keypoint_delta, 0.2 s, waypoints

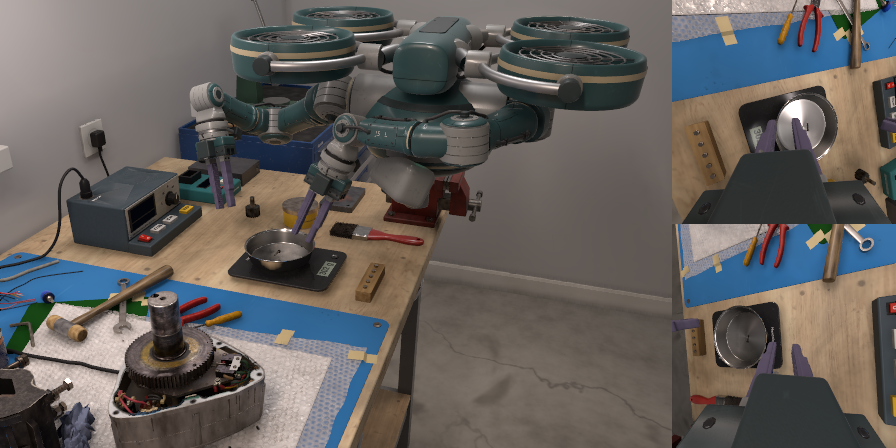R -237 558 1258, 17 91 -39, -83 34 44, 22. L -60 568 1136, -41 91 -7, -83 -34 43, 22. Camera 678, 0 44 90, 100 -1 0

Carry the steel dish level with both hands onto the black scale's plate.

done
